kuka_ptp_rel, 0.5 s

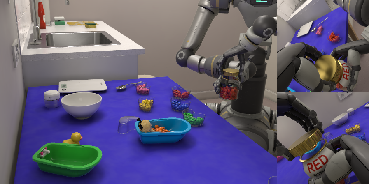R joints 32 25 -67 112 124 96 -14, 538 -83 110, 95 20 -24, 22 -98 4, 64, tips 13 2 104, 17 83 106, 3 75 105, -11 77 102, -23 76 91. L joints 94 21 -91 90 -75 57 135, 535 -82 167, 0 0 -100, 29 96 0, 53, tips 13 -9 104, 18 -75 105, 3 -73 105, -11 -66 102, -23 -69 92. Torso joints 220. Camera 1684 -51 473, -89 -31 -33, -33 95 1

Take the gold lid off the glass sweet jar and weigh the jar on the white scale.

R: GRIP(46.6)
R: SET_thumb({thumb_x 1.9, thumb_y 3.0, thumb_z -2.9})
R: SET_index({index_x -0.1, index_y -10.9, index_z -1.0})
R: SET_middle({middle_x 0.0, middle_y -1.8, middle_z -0.6})
L: GRIP(38.1)
